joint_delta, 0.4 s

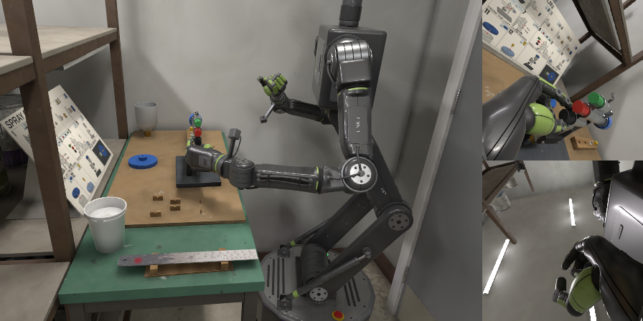R joints -24 13 -10 130 -45 57 -35, 289 -51 306, 64 30 70, -51 85 10, 5, tips 18 33 106, 18 62 108, 7 44 74, -10 40 66, -21 39 59. L joints -10 32 7 99 121 -39 3, 457 247 148, 26 -97 0, -97 -26 1, 0, tips 2 -36 125, 27 -58 127, 7 -45 69, -10 -41 62, -21 -40 56. Torso joints 454. Base. Camera 242 1243 534, 7 -91 -40, -99 -10 4

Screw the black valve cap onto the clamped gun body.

Rt501500500i500500500m500500500l500500500 L500499500500500500499512t509509500i491492500m500500499r500500499l500500500 B500500500
